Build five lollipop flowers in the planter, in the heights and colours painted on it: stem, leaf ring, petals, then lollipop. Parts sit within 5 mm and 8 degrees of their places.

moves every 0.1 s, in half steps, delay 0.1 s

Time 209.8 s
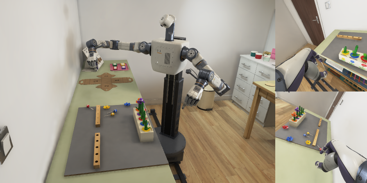C524 R412632660520598499496500400017t515524625i515570625m506543574r490540566l479539560e441600754 L565642519462592509542508590022t515479625i515427626m507457574r491460566l479461560e648641586

L288516555532506521500e370512455
L280508576530512517500e360502461
L278498596526514511500e356490468
L285486614523516506500e354474474
L301478625517516500500e355460482
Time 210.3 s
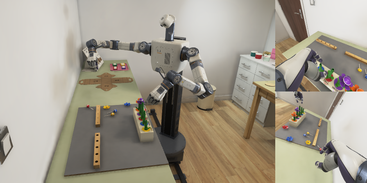C524 R412632660520598499496500400017t515524625i515570625m506543574r490540566l479539560e441600754 L509644537452580535549491587022t515479625i515427626m507457574r491460566l479461560e615643575

L318474633511514495500e361450491
L337472637503512492500e370440500
L359472635497510493500e381434508
R500500500 L377476630493510493500e390430517
L396482620490508490500e399430524
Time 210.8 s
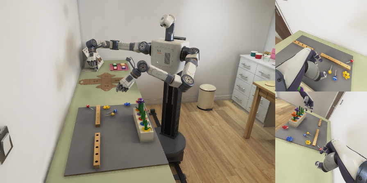C524 R412632660520598499496500400017t515524625i515570625m506543574r490540566l479539560e441600754 L466637572461581545558484580022t515479625i515427626m507457574r491460566l479461560e579629573

L412484612485506489500e407430529
L427486598483502493500e421432532
L441488586482500494500e431436534
L451490571481500496500e444442533
L461494561482500497500e448448534
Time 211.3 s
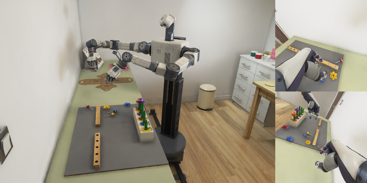C524 R412632660520598499496500400017t515524625i515570625m506543574r490540566l479539560e441600754 L446634597469589534560491579022t515479625i515427626m507457574r491460566l479461560e556611580

L467496550482498497500e459452532
L474496540484498498500e466462530
L479496532486500499500e475468524
L485496521490500500500e480476520
L489498515493498500500e487484515
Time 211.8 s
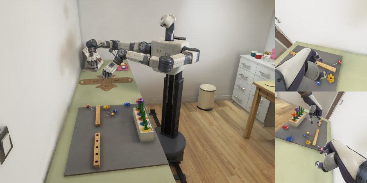C524 R412632660520598499496500400017t515524625i515570625m506543574r490540566l479539560e441600754 L439633607470593521559501580022t515479625i515427626m507457574r491460566l479461560e546599588

L494498508e490490510
L498500503
hold
hold
hold
L500510500t500510500i500490500e504502498
